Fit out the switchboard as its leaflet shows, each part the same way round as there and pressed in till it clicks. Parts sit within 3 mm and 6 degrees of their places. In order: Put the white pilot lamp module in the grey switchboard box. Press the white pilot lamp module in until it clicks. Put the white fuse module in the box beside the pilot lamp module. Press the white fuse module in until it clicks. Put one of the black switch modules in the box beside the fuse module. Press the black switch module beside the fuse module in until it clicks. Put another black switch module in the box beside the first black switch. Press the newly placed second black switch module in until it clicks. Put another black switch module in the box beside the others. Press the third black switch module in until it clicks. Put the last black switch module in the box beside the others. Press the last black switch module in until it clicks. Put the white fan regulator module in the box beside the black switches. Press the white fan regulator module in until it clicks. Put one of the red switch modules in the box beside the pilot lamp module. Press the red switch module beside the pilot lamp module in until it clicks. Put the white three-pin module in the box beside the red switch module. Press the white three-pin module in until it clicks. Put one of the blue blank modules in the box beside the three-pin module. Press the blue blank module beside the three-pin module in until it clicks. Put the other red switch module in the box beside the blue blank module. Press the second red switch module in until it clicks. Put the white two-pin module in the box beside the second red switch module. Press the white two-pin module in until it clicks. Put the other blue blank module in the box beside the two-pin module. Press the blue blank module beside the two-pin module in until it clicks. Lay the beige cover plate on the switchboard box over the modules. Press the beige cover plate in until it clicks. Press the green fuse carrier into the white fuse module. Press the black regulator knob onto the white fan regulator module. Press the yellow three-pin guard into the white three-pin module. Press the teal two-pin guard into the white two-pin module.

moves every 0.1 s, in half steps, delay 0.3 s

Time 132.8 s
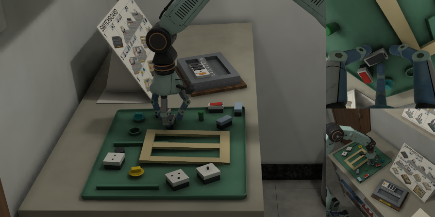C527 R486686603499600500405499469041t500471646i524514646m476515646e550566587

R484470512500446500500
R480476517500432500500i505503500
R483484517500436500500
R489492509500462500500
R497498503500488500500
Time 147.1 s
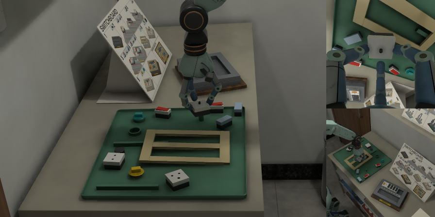C527 R507667594497600508402496517039t500468647i527518646m484510643e573547578

R498500632501504498500
R498502632501506498500
R498502629503506500500
R498502629
R498502632503504500500
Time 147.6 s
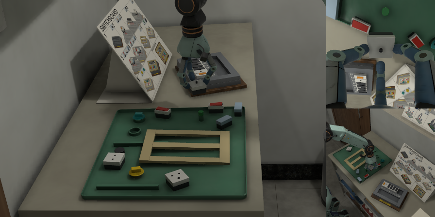C527 R507667630497600508402496521040t500468647i528517647m484510643e569552592

R500502630502506501500
R498502629502506501500
R497502631503504500500
R498502629503504500500
R499504625502504501500
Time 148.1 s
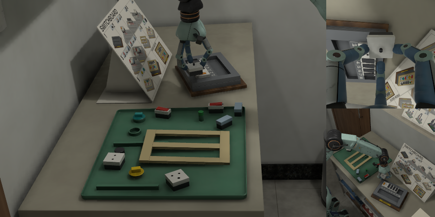C527 R507667666498600508404496526040t500468647i528517647m484510643e564563610

R499508616502504501500
R499514589503504500500
R499518555
R499512526
hold
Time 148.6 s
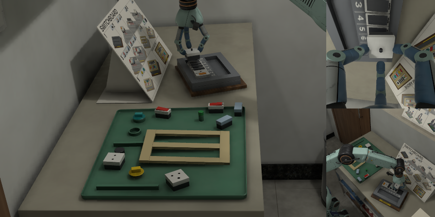C527 R507668701499600508405496530040t500468647i528517647m484510643e561584630

hold
hold
R497504503497502500500
R498510506493502502500
R499518504492502501500
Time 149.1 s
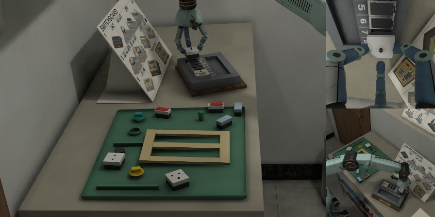C527 R507670708499600509405496531040t500468647i528517647m484510643e561592635

R500522500491500498500
R500520497491500498500
R500516500
R500510503497500500500
R499508502
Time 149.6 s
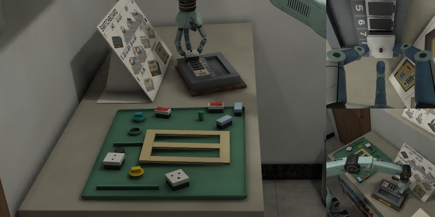C527 R507674709499600504405498532040t500468647i528517647m484510643e560598638

R499508502502500501500
R500512500504500501500
R500512500507500501500
R500508497507500501500t500507498i494493498
Rt500503499i498497499
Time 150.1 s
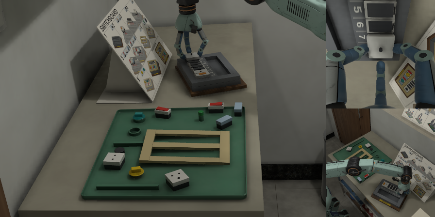C527 R507676709499600501405499532040t500467647i529516647m484510643e560602640

Rt500499500i501500500m499501500
Rt500497500i503501500m497502500
Rt500495500i504502500m495503500
Rt500489500i509505500m485508503
Rt500491500i507504500m484509503
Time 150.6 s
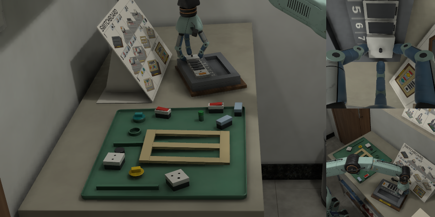C527 R507678708499600505405497532042t500466647i529517647m484510643e560598638

Rt500496500i504502500m486508503
Rt500501500
Rm496502501
R500498500t500501500m500500501
R500484497503500500500t500504499i495497499m505497499
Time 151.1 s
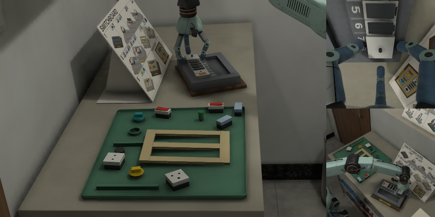C527 R507678708499600505405497532066t500456647i537521647m468519646e560598638

R500470494504500501500t500505500i496498500m504498500
R501470490506500502500t500512500i490494500m510494500
R502478486506500502500t500511500i490494500m509494500
R501488490t500512500i490494500m510494500
R501496496501500498500t500512500i490494500m510494500
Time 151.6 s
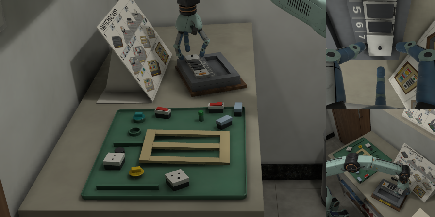C527 R507675708498600507405496532061t500460646i534520646m468519646e560594637

Rt500502499i498499499m502499499
Rt500505498i493496497m507496497
Rt500501500i499500500m501500500
Rt500505499i495497499m505497499
R500506503t500505499i495497499m505497499
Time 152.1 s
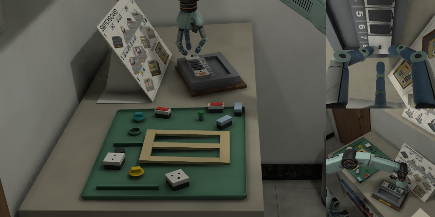C527 R507672706498599510405495532031t500477646i521512647m480511646e561589634

R498514506t500501501i499499501m501500501
R499520504t500499501i500500501m499500501
R500522500t500500501i499500500m500500501
R501520498t500501500i499500500m500499500
R500526497t500500501i501500500m500500501
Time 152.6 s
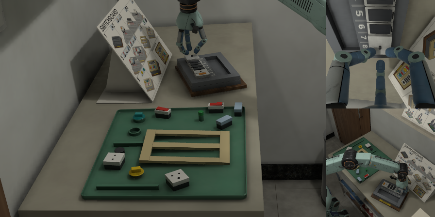C527 R507673707498599510405495532020t500481645i516509645m485509645e561590634

R500530500t500499500m499500500
R500532500i502500502
R498532499
R497530500500500500500
hold
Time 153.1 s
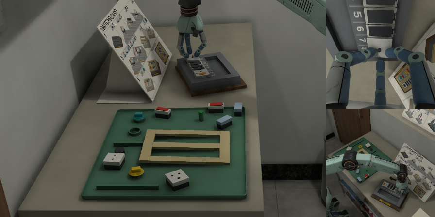C527 R507676706497599510405494532021t500481646i516510644m484509646e560591635

hold
R498496499t500499502i500500501m502499500
R497468492500502500500t500500501i498499500m504498499
R484450454499510502500t500495501i503501500m498502500
R473452410497520500500t500485501i513507501m487508501
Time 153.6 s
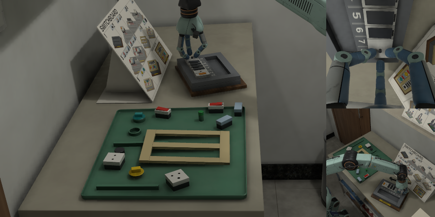C527 R507677706497599510405494532020t500482644i516509644m484509646e560591635

R467466383496524499500t500479501i520511501m480512501
R464484378494526500500t500482501m482510501
R462496376494528500500t500490500
R464500375494528500500i505503500m495503500
R465500373493526499500
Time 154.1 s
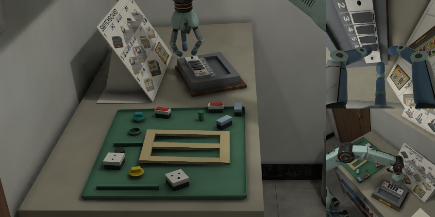C527 R502667689498600508410495543043t500469646i525514646m476514646e559578624

R465500376493526499500
R464502378496528499500
R465506379496526499500
R467520383493524499500
R471534394493524499500
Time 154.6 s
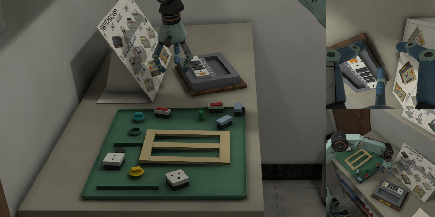C527 R492667655499600504424497565066t500459647i535520646m465520647e557568607

R479544430496516499500
R489544467497508500500
R496528489
hold
hold
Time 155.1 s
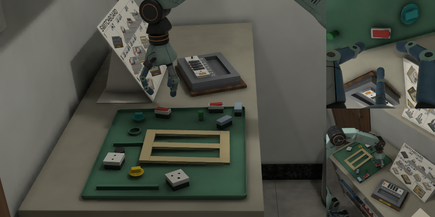C527 R483674626501600500440500580066t500459647i536521646m465520647e552568596

hold
R500510503
R500520503502500501500
R500528503
R500530500
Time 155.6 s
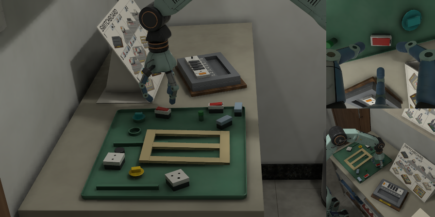C527 R483677624500600500441500581066t500459647i536521646m465520647e551569596

R500528500
R500522500t500506500i496497501m505497500
R500514500t500512500i490494501m510494500
Rt500512500m510494500
Rt500501500i496498500m503498500
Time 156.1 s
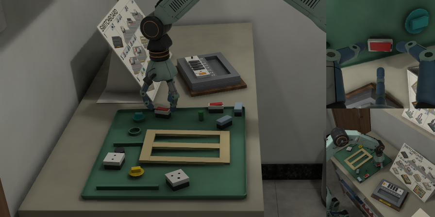C527 R483685625500600500441500581066t500459647i536521646m465520647e548572597

Rt500502499i496497498m503499499
Rt500505497i492494496m506497497
R500496500t500510497i491493496m509495496
R500472500t500509497m507496497
R505444504500498500500t500510498i492490497m505497499
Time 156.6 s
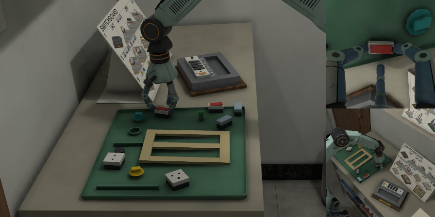C527 R483686625500600500441500581049t500466647i529518647m474515646e548573597

R526428528500490500500
R552428553500482500500i493489497
R571448573500474500500i493488497
R585472588501470498500
R588490591500468497500
